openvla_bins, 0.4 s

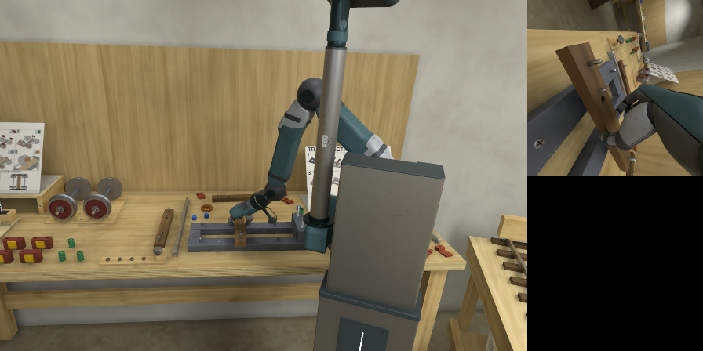R -92 186 1446, -10 61 79, -99 -1 -12, 19, tips 16 23 124, 15 71 125, 6 45 63. Base. Camera 781, 4 -93 -37

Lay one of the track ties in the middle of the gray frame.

128 133 130 128 128 128 11 128 128 128 128 128 128 128 128 128 128 128 128
